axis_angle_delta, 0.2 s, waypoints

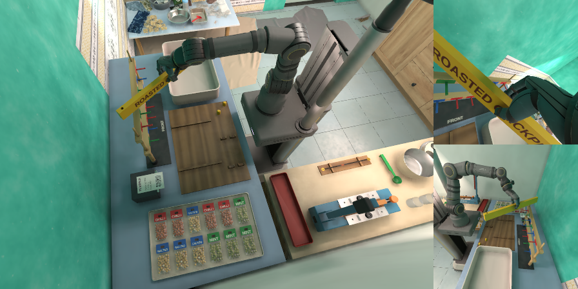R 528 -36 386, 16 -5 -99, 61 -78 14, 13, tips 13 26 104, 17 51 105, 4 51 105. Base. Camera 492 569 1001, -13 -42 -90, -97 23 3

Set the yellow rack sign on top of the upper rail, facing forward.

position: 2.0 -0.9 0.3; rotation: 0.01 -0.02 1.00 12.6; gripper: 0.0; thumb: 0.2 2.1 -0.8; index: -0.1 -1.2 -0.5; middle: 0.0 -0.8 -0.3
base: 0.0 0.0 0.0
